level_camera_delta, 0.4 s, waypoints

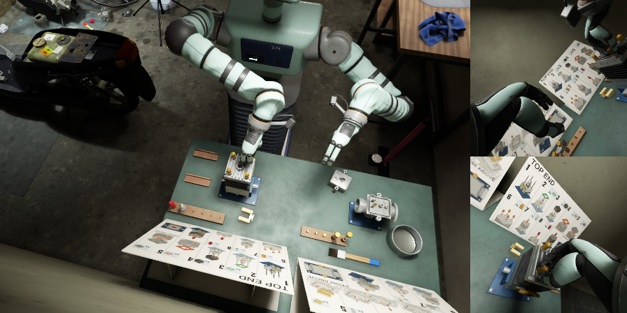R 40 766 395, 0 100 1, -57 1 -82, 5, tips 11 29 104, 20 47 105, 6 46 105. L 264 727 373, -22 90 -37, 46 43 78, 37, tips 12 -14 105, 17 -64 105, 4 -64 106. Base. Camera 969, -1 89 46, 100 1 0

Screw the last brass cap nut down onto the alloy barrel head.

R502500499500560501502t500499500i500502500m500502500 L501500500500500500499t500500500i500500500m500500500 B500500500
